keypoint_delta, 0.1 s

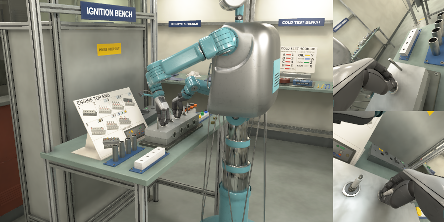R 65 466 1713, 0 100 1, -58 -1 81, 5, tips 14 36 124, 25 57 125, 6 54 125. L -21 464 1560, 0 100 0, -55 0 83, 0, tips 22 -43 123, 23 -53 125, 6 -57 125. Base. Camera 572, 0 25 97, 100 0 0

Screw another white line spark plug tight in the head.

R500499499497500504502500497t501507498i499496499m500496498 L501501501500500500500500500t496486494i498508497m499507497
